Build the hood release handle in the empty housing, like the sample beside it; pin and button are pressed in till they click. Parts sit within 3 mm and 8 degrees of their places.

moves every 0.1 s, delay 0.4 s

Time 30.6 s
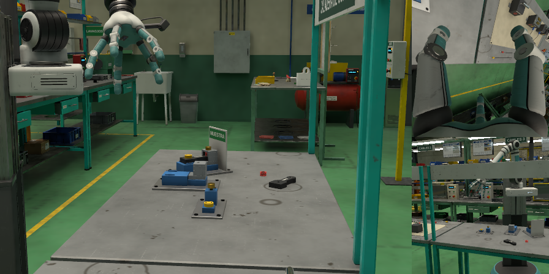C509 R454512568515584448427474437158t500410647i585472647m553573647r447573647l415472647e385398656

hold
R501501502t500504500i496501500m498497500r502497500l504501500
R504503506501499500500t500507500i493502500m496494500r504494500l507502500
R509506513503497501500t500510500i491503500m494492500r506492500l509503500
R513510520506495502500t500510500i491503500m494492500r506492500l509503500
R519515527508493502500t500508500i490503500m494492500r506492500l510503500
R523519533510492502500t500506500i490503500m494492500r506492500l510503500
R526521537512492502500t500505500i490504500m494491500r506491500l510504500
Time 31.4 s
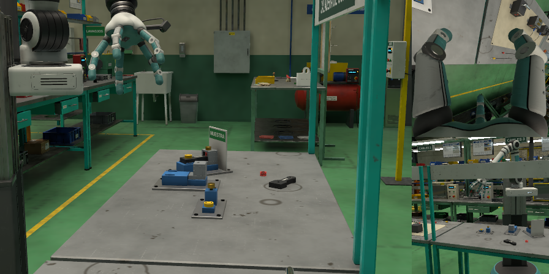C509 R456513571516585450428475435149t500418647i578474647m548567647r452567647l422474647e386398656

R527522539514492501500t500506500i490504500m494491500r506491500l510504500
R527522540516492500500t500507500i490504500m494491500r506491500l510504500
R527522540517493499500t500507500i490503500m493491500r507491500l510503500
R527522539518493498500t500508500i489503500m493491500r507491500l511503500
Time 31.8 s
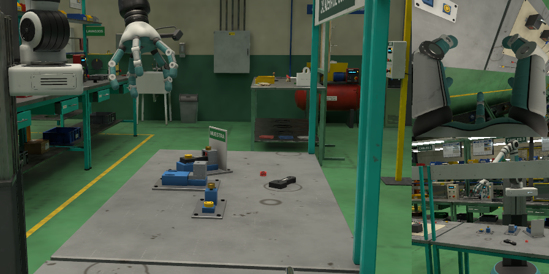C509 R466521586517592465437483424126t500427647i566478647m541556647r459556647l434478647e391398653

R526522538518494497500t500508500i489503500m493491500r507491500l511503500
R526522537518495496500t500509500i489504500m493491500r507491500l511504500
R525522537518495494500t500508500i489504500m493491500r507491500l511504500
R525522538518496492500t500509500i489504500m493490500r507490500l511504500
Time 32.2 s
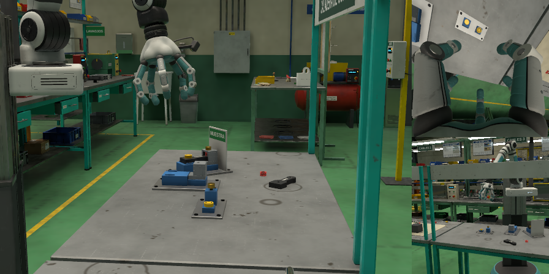C509 R478531604520597490446503416102t500436647i554483647m533546647r467546647l446483647e402401648

R525522538518497492500t500510500i489503500m493490500r507490500l511504500
R526522538517497491500t500511500i489503500m493490500r507490500l511503500
R526523539515498489500t500511499i489504499m493491499r507491499l511503499
R526523540513499489500t500511499i488504499m493491499r507491499l512503499
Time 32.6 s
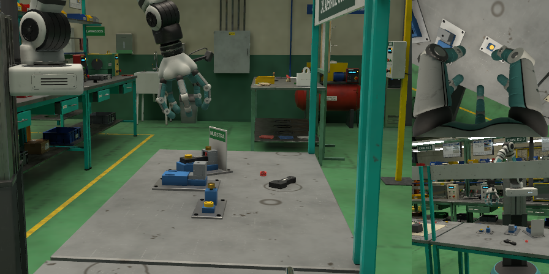C509 R490541622527595517453529417077t500447647i541487647m525535647r475535647l459487647e413406643

R526522540511500488500t500511500i494502500m497495500r503495500l506502500
R526522540509500488500t500511500i495501500m497496500r503496500l505502500
R526523540506499488500t500511500
R526523541503499488500t500504498i492503497m495493497r505493497l508503497
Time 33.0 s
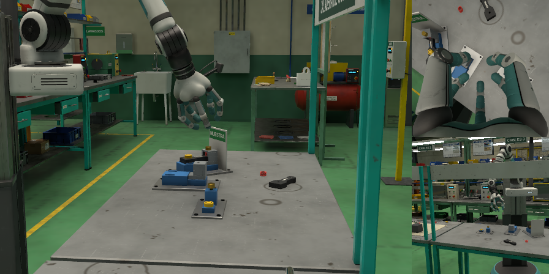C509 R502551640538584538461552424049t500461646i528491647m517524647r483524647l472491647e427414640

R525523541501500489500t500515492i477508487m486480487r514480487l523508487
R524523540500499489500t500502500i501500500m501501500r499501500l499500500
R525523539498499489500t500502500i497501499m498498499r502498499l503501499
R525524537496499490500t500510495i488504492m492489492r508489492l512504492
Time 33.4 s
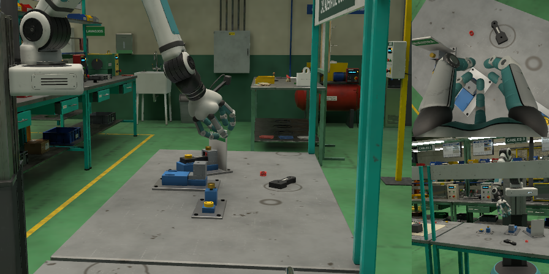C509 R515561659551572547472565429033t500473646i522493646m514519646r486519646l478493646e441424642

R524524537496498491500t500498502i507498503m504506503r496506503l493497503
R523524534497498492500
R522524530497498493500
R519523524497499495500i506498503l494499503
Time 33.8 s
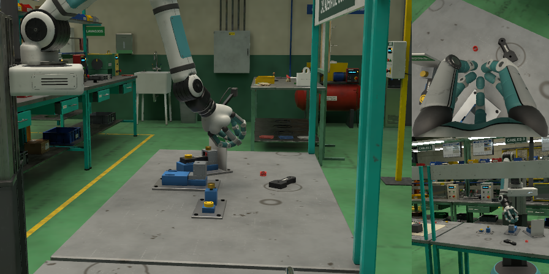C509 R526572676560565546483566427013t500481643i511496641m507510641r493510641l489496641e453436652

R514521517
R509516510m501501501r499501501
R505511504
R502506501
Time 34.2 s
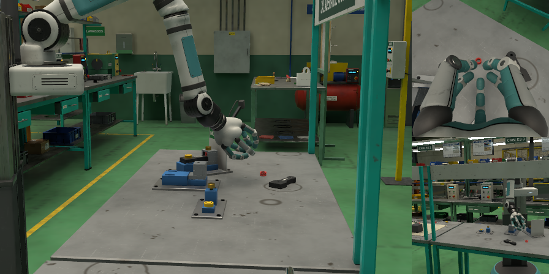C509 R536583690565562544492564423030t500476646i522493646m513518646r487518646l478492646e461448662

hold
hold
hold
hold
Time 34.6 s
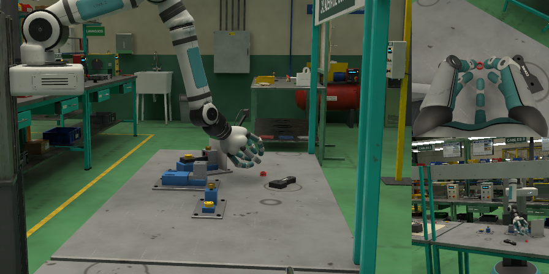C509 R539589693566561544492564423032t500476646i522492647m514520647r486520647l477493647e463454664

hold
R499498499
hold
R499498499
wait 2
Rt500485500i510497499m501502500r505492500l497499500
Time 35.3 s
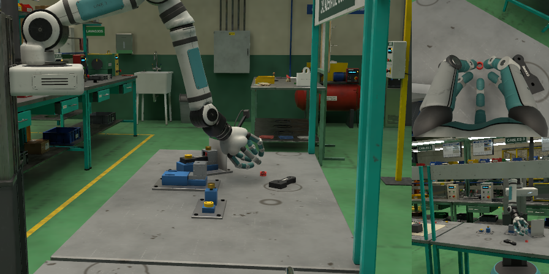C509 R539588693566561544492564423032t500476646i522492647m514520647r486520647l477493647e463454664

Rt500475502i512496501r510486492
Rt500465504i521494505r511485490
Rt500465501i521494504r511485489l499500500
Rt500471498i521493503r510486487
Ri518494500r509487486
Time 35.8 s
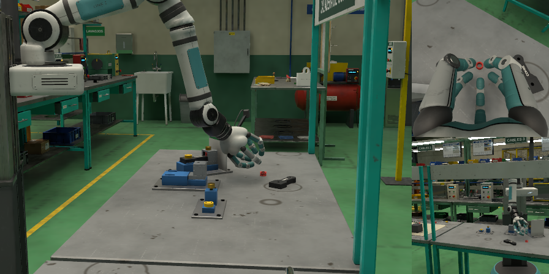C509 R539588693566561544492564423037t500462647i529490646m515521647r490513646l476492647e463454664

Ri517494498r509488485
Ri515495497r508489484
Ri515495497r507490484
Ri511496497r505494486
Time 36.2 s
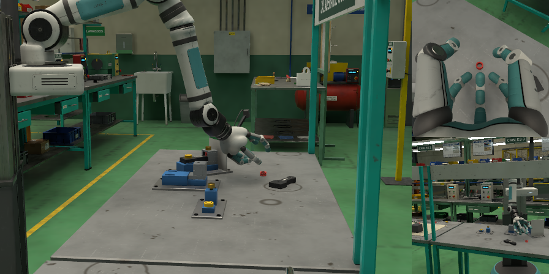C509 R539588693566561544492564423058t500424647i556482651m515521647r504494628l475492647e463454664

Rr503497489
Rr501499492
Rr500499493
R502502502r500500493
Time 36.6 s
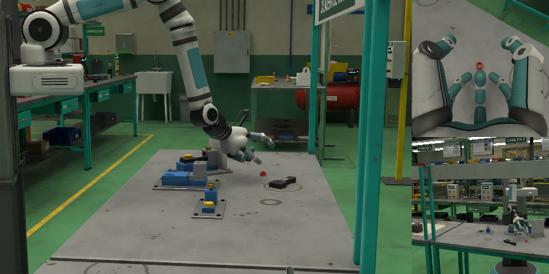C509 R539588693566561544492564423067t500423647i571477648m515521647r512483611l475492647e463454664

R505506504r500500493
R510512508r500501493
R514517511r500501494
R514519511
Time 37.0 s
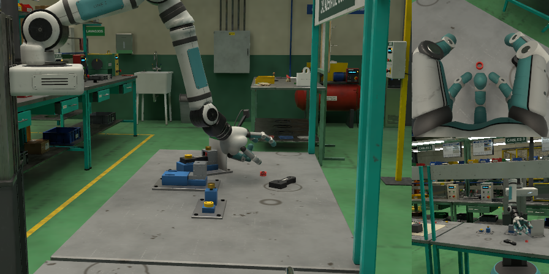C509 R540589694566561544492564423068t500422647i574476647m515521647r513482600l475492647e463455664

R511518509
R506513504
R502508501
hold
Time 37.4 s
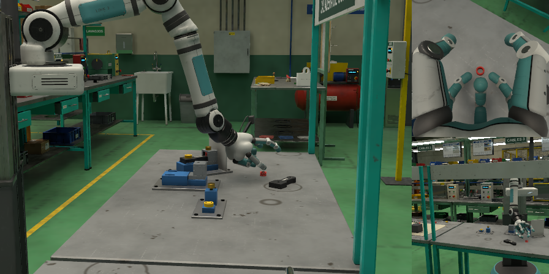C509 R545596698565561544492564423067t500422647i574476647m515521647r513483594l475492647e466463667

R499500499
hold
hold
Rm494492500l509503500
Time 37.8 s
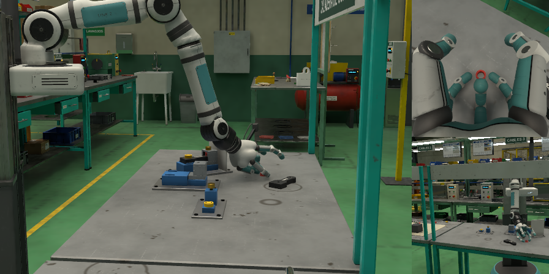C509 R547601699566561544492564423067t500422647i574476647m515521647r513483593l475492647e467468668

hold
Rl508503500
hold
Rm498497499l504501499
Rm497495498l506502498
Rm496494497l508502497
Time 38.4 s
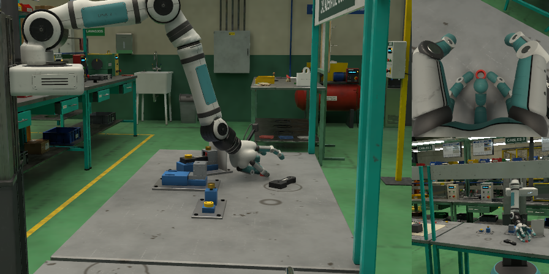C509 R547601699566561544492564423062t500422647i574476647m511516647r513483593l481494647e467468668

Rm495493496l509503496
Rm493493495l509504495
Rm492494494l508506494
hold
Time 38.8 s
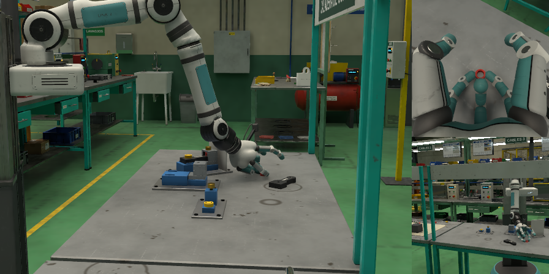C509 R547601699566561544492564423061t500422647i574476647m511514648r513483593l483494648e467468668

hold
R499496500
R499491500
R500485499
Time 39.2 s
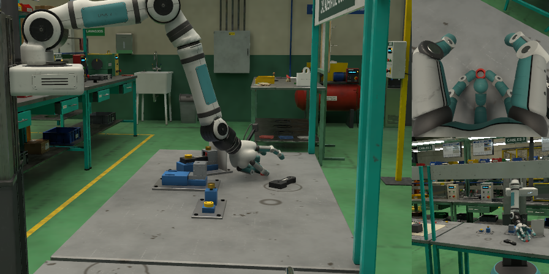C509 R547601699566561544492564423061t500422647i574476647m511513647r513483593l485494646e467468668

R499481499
R499480499
R499482500
R499487500
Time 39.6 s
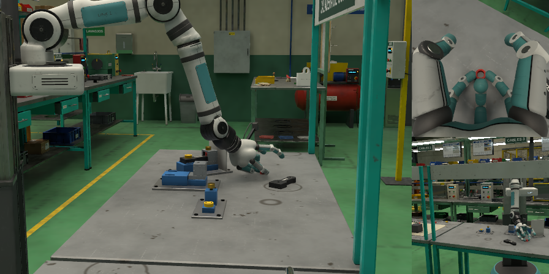C509 R547598699566561544492564423061t500422647i574476647m511513646r513483593l485494646e466465668

R500492499
R499496499
hold
hold
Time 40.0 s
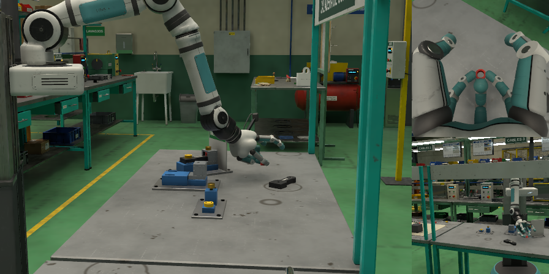C509 R547590699566561544492564423061t500422647i574476647m511513646r513483593l485494646e464459668

hold
hold
B501499500
hold
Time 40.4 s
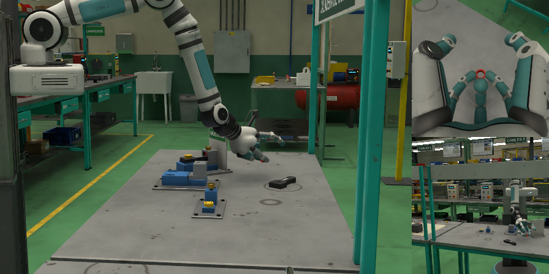C509 R547589699566561544492564423061t500422647i574476647m511513646r513483593l485494646e464458668

B502497500
B502496500
B503496500
B504495500
B504494500
B504494500
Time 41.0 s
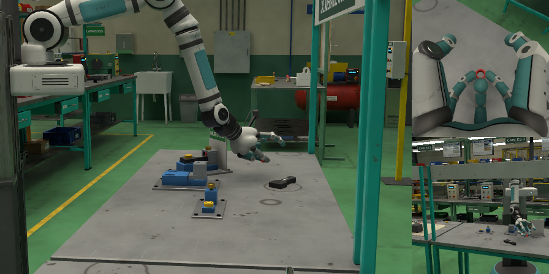C509 R548589699566561544492564423061t500422647i574476647m511513646r513483593l485494646e465458667

B505494500
B506493500
B506492500
B506492500
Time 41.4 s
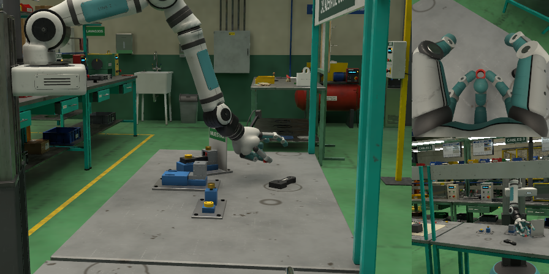C509 R550589697566561544492564423061t500422647i574476647m511513646r513483593l485494646e467458665

B506491500
B506491500
B506492500
B506492500
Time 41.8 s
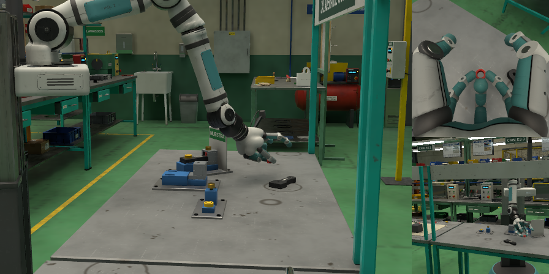C509 R554589694566561544492564423061t500422647i574476647m511513646r513483593l485494646e470458662

B506492500
B506492500
B506492500
B505492500
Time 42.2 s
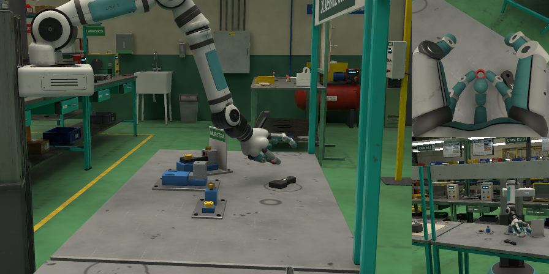C509 R557589691566561544492564423061t500422647i574476647m511513646r513483593l485494646e474458659

B505493500
R499499499 B505494500
B504494500
B503495500
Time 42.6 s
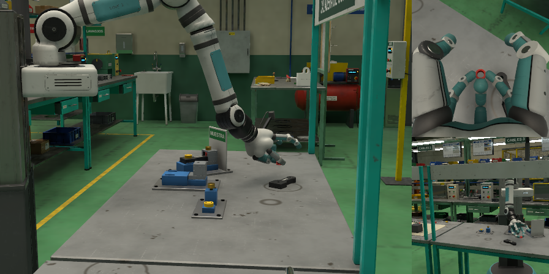C509 R560589688566561544492564423061t500422647i574476647m511513646r513483593l485494646e477458656

B503495500
B503496500
B502497500
B501498500
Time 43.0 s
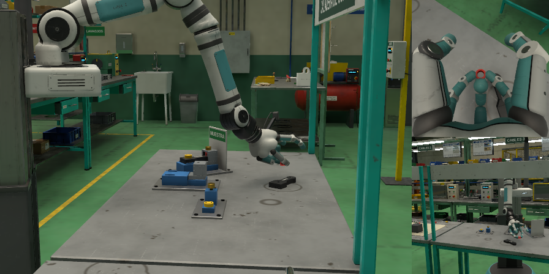C509 R563590686566561544492564423061t500422647i574476647m511513646r513483593l485494646e480458654

hold
hold
B501500500
hold
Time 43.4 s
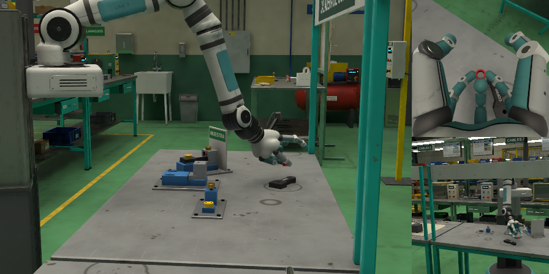C509 R564590684566561544492564423061t500422647i574476647m511513646r513483593l485494646e481458653

hold
B501499500
B501498500
B501498500
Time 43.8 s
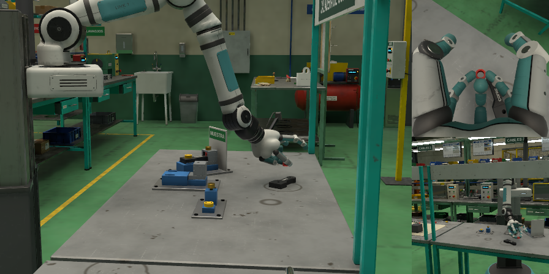C509 R564589684566561544492564423061t500422647i574476647m511513646r513483593l485494646e481458653

B501498500
B502498500
B502497500
B502497500
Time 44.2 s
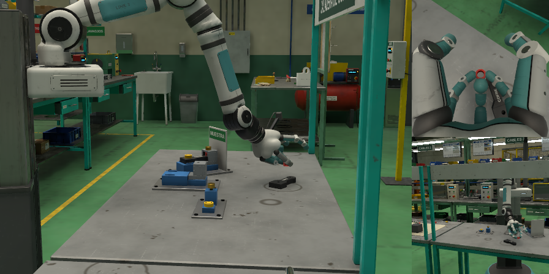C509 R565589684566561544492564423061t500422647i574476647m511513646r513483593l485494646e482458653

B502497500
B502497500
B502497500
B503497500
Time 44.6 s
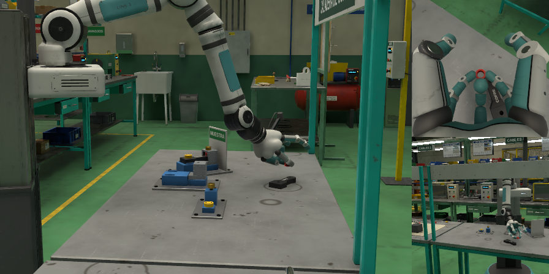C509 R566589683566561544492564423061t500422647i574476647m511513646r513483593l485494646e483458652

B503496500
B503496500
B503496500
B503496500
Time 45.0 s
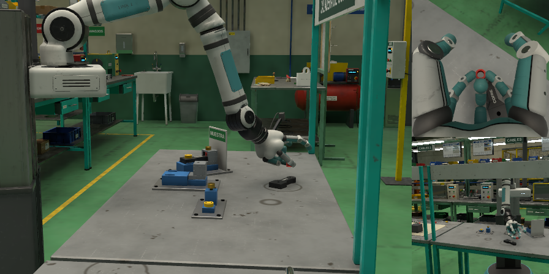C509 R567589682566561544492564423061t500422647i574476647m511513646r513483593l485494646e484458650

B503496500
B503496500
B503495500
B503495500
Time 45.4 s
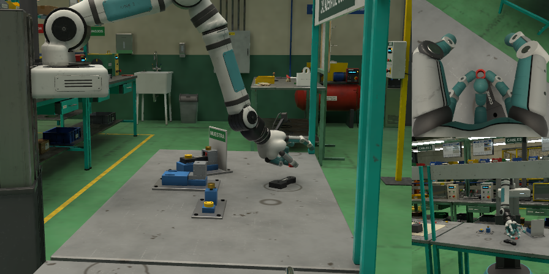C509 R568589680566561544492564423061t500422647i574476647m511513646r513483593l485494646e486458649

B503496500
B503496499
B503496499
B503496500
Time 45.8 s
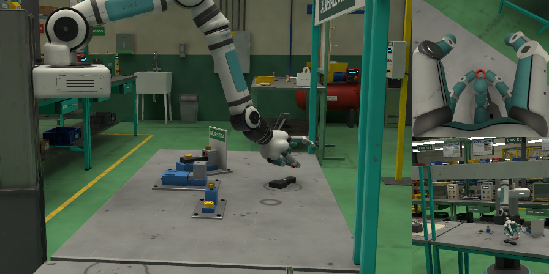C509 R570589679566561544492564423061t500422647i574476647m511513646r513483593l485494646e487458647

B503496501
B503496500
B503496500
B503496500
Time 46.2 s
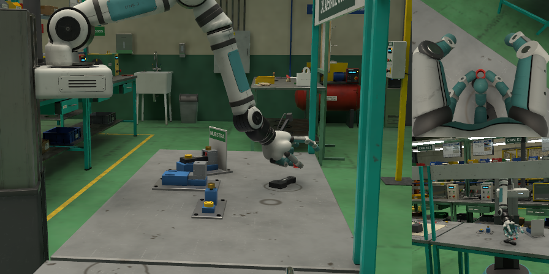C509 R572589677566561544492564423061t500422647i574476647m511513646r513483593l485494646e489458646

B503496500
B502496500
B502496500
B502497500
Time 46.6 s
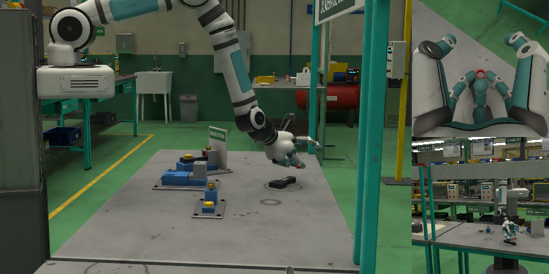C509 R574589676566561544492564423061t500422647i574476647m511513646r513483593l485494646e491458644

B503497500
B502497500
B502497500
hold
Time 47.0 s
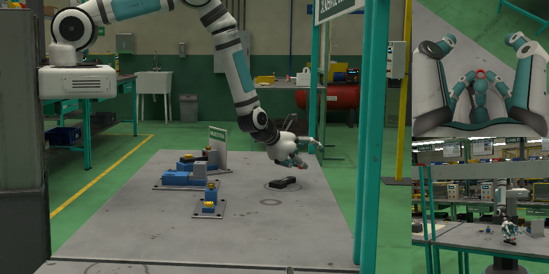C509 R575589674566561544492564423061t500422647i574476647m511513646r513483593l485494646e492458643

B502498500
hold
B501498500
hold
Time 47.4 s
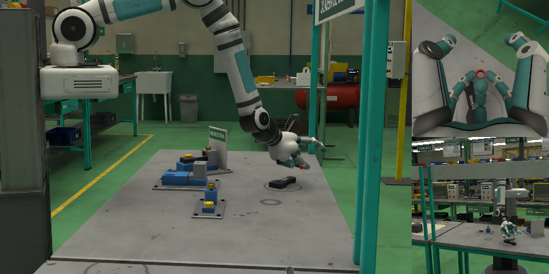C509 R576589673566561544492564423061t500422647i574476647m511513646r513483593l485494646e493458642

B501499500
hold
hold
B501498500
